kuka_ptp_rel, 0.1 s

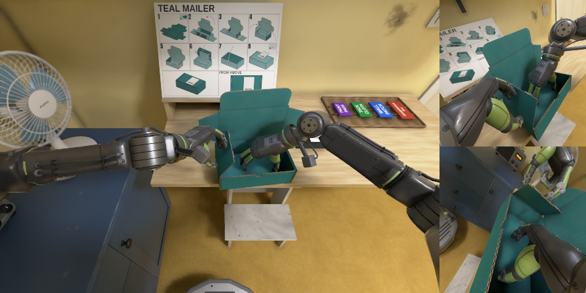R joints 52 41 -58 92 88 -66 -48, 477 -128 877, 4 1 -100, 10 99 1, 82, tips 18 -2 125, 23 94 126, 6 95 125, -10 40 66, -21 39 59. L joints 71 43 -85 124 31 -51 80, 449 8 977, 10 -42 -90, -91 33 -26, 45, tips 15 -16 124, 24 -77 125, 6 -77 125, -10 -40 66, -21 -39 60. Torso joints 444. Base. Head 0 49. Camera 97 3 1410, 66 0 -75, 0 -100 0

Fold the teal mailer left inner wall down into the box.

R: PTP_REL {A1 -0.22, A2 0.33, A3 0.32, A4 -0.03, A5 0.56, A6 0.01, A7 -0.60}
R: GRIP(77.0)
R: SET_middle({middle_x -0.4, middle_y -1.0, middle_z 0.0})
L: PTP_REL {A1 0.30, A2 -0.01, A3 -0.13, A4 -0.09, A5 0.61, A6 0.08, A7 -0.37}
L: GRIP(45.1)
